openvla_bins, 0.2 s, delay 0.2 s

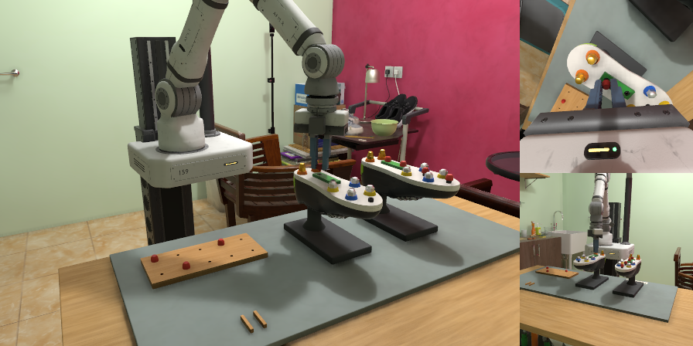R 137 -22 902, 2 95 31, 92 11 -38, 14. Base. Camera 445, -2 -95 -30

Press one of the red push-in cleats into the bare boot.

128 129 128 128 128 128 0 128 128 128
